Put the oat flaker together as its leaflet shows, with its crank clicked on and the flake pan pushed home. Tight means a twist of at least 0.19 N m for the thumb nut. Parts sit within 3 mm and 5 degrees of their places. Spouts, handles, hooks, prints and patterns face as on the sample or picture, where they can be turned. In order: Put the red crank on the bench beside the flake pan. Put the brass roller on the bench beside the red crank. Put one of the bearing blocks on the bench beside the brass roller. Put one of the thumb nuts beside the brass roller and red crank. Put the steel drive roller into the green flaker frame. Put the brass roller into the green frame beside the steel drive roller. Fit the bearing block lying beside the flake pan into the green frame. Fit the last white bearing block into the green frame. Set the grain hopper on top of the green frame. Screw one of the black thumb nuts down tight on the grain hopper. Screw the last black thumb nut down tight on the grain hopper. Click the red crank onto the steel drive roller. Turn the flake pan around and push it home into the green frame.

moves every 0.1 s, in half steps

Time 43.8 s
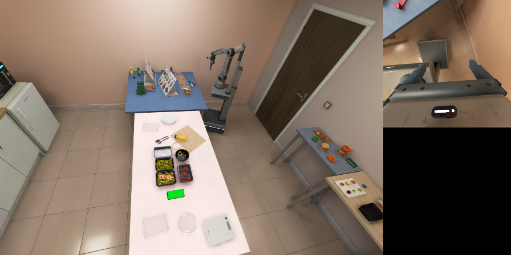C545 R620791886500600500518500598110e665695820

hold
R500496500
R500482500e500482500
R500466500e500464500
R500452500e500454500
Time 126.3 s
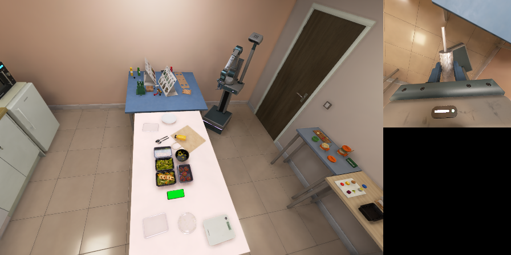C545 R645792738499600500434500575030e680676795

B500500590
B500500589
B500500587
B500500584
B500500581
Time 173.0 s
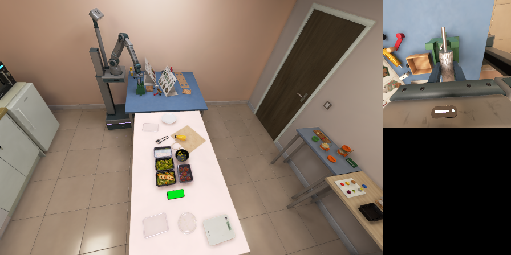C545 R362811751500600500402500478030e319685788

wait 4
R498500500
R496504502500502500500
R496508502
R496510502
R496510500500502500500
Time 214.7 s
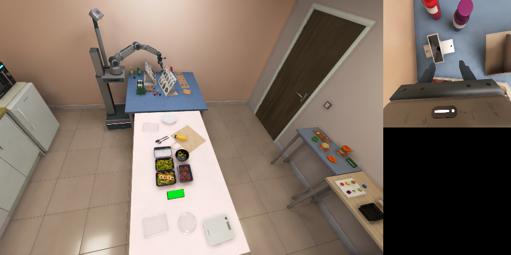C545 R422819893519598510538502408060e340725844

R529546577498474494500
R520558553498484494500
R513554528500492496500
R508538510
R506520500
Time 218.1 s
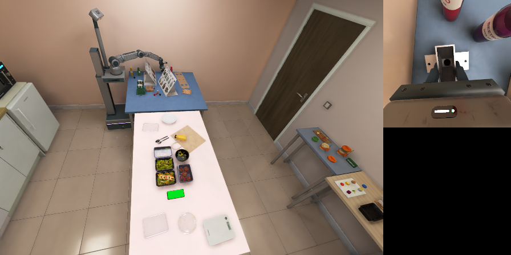C545 R427844903522597511546500411037e347754850

R498438490
R491426476500502502500
R483418455e477400483
R474418435500504500500
R468420423500504500500
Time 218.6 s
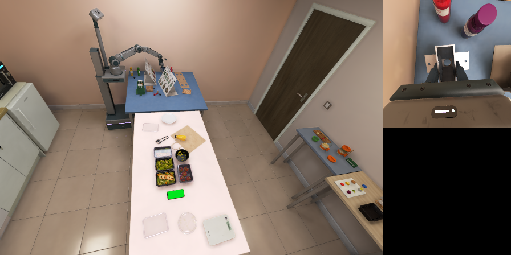C545 R425827897521597511545500411037e342733847

R467424419500504500500
R467426417500504502500
R467426419
R467424417498504500500
R467426417498504500500
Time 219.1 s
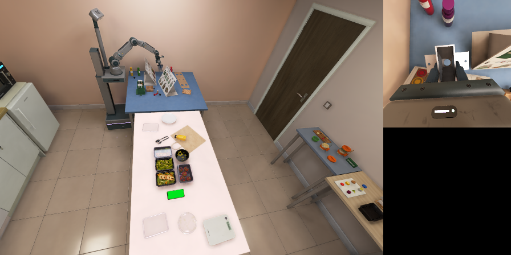C545 R416806874522597510542500409037e333707834

R469428415500504502500
R471432413500506502500
R473438407500506500500
R475444403500506500500
R479452399500506502500
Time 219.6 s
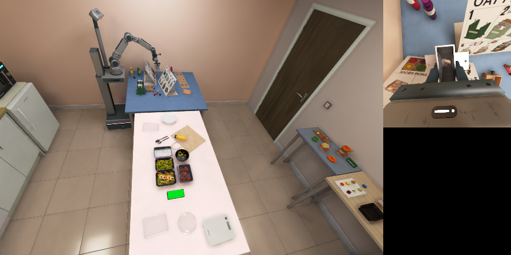C545 R408790851523597510538500408037e322691820

R483460395500508502500
R486468390498508500500
R486472388498510500500
R488474388500510500500
R490476388500510500500
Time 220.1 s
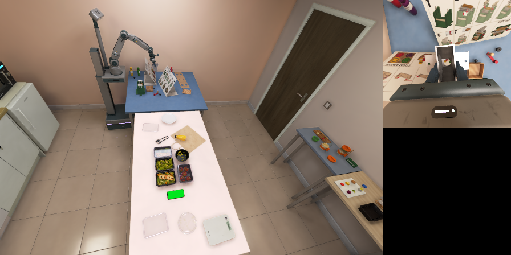C545 R405781823523597507531500405037e314684807

R490476388500508500500
R486478388500508500500
R480482389500510500500
R472486391500510500500
R463494395
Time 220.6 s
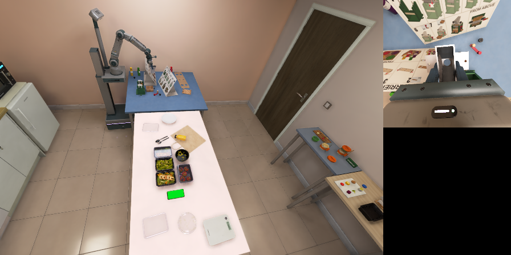C545 R401776794524597506523500403037e308680797

R451504400500504500500
R439512406500504500500
R429520416500504502500
R422528425
R416532431
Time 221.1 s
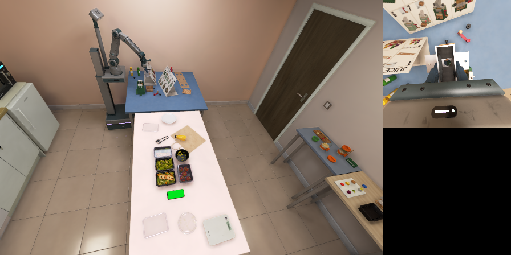C545 R385780771524597505520500402037e300677790

R414534433
R416534437
R428542446
R445548458
R467546475
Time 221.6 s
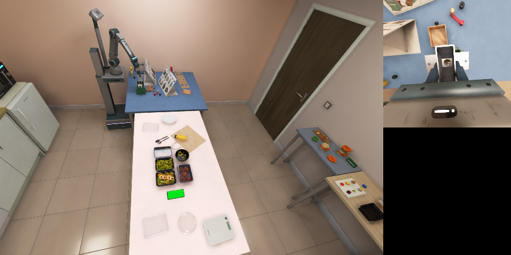C545 R366791756524597505520500402037e295676786

R486536490
R496520498
hold
R500500500
hold
hold
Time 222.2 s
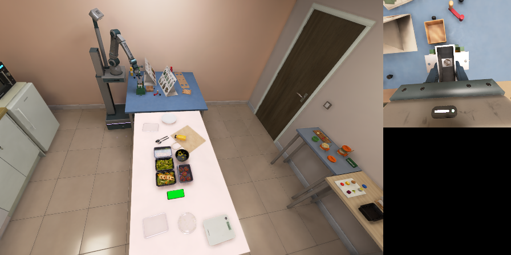C545 R364796755523597505520500402037e298676785

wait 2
R500500500
R502504500
R502508500
R502510500498500498500
R500510500
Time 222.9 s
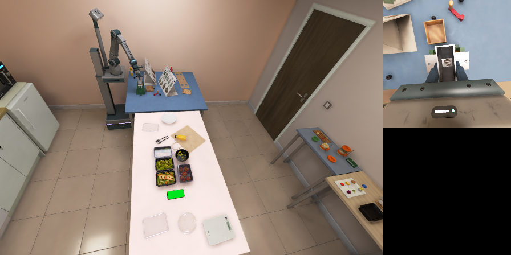C545 R365798755524597504520499402037e299677784

R498510502
R500510500
R500510500
R500510500
R502510500
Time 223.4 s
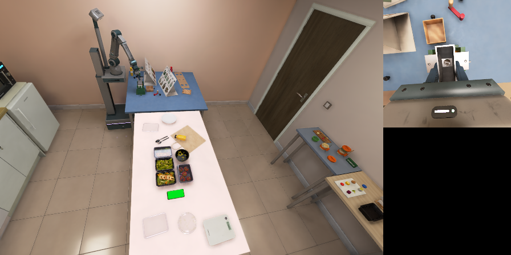C545 R364800755524597504520499402037e301677783

R500510500
R500510500
R500510500
R500510500
R500510500
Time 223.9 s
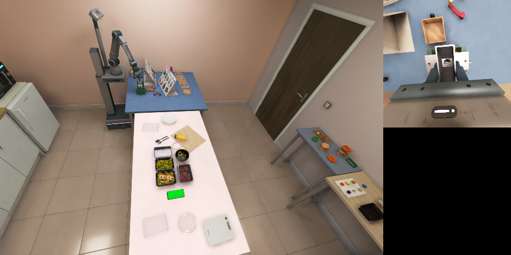C545 R364803755524597504520499402037e303678782

R500510500
hold
R500500500
hold
hold
hold
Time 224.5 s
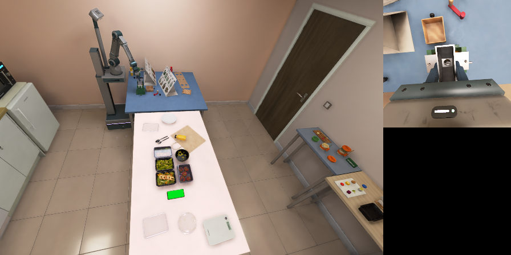C545 R364804755524597504520499402037e304678782

hold
hold
R500500500500500500516
hold
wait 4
R496484500
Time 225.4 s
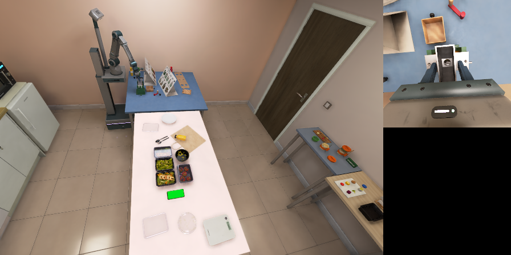C545 R364804755524597504520499402053e304678782

R492464500
R492442498498498500500
R498436494498494502500
R526446485496484502500
R557464478494474504500
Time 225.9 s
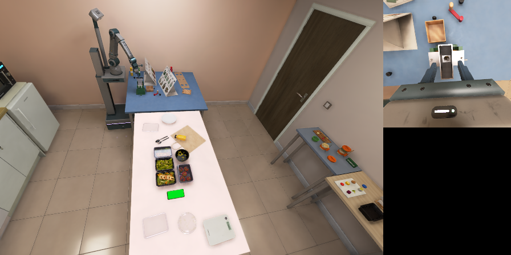C545 R365791753523597504525498403053e295676785

R579480475492466506500
R587490475490464506500
R585502479490464506500
R584512485492462506500
R582528489492462506500
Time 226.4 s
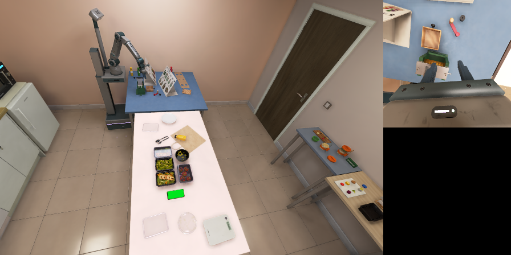C545 R386789748516599503554494416053e312682782

R580540493492464504500
R578556499494464504500
R576566506494462506497
R574574508494462506500
R574578512494462506500
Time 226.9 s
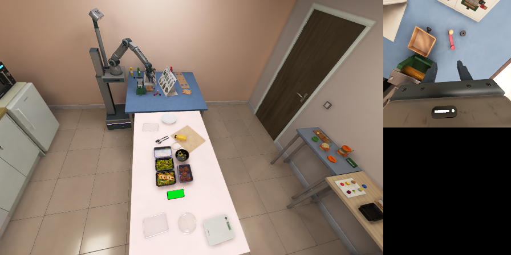C545 R406804748510600502579493439050e333696778

R572576510496464504500
R572574506496462504500
R572568498496462506500
R570566494496462506500
R568566490496464506500
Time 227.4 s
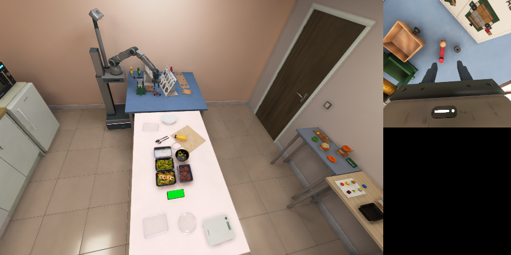C545 R422821749504600501594496466050e351718773

R562568488498466506500
R548572490498474504500
R532574493498484502500
R516560497500492500500
R506542500
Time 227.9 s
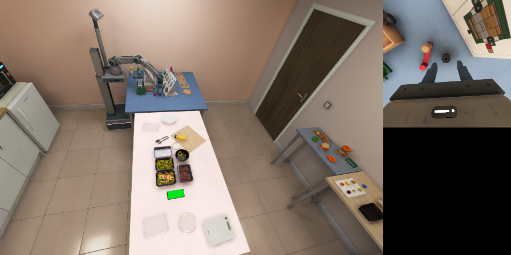C545 R435840747499600500599501489050e361740770

R502522500
R500508500
R500500500
hold
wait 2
R496508500
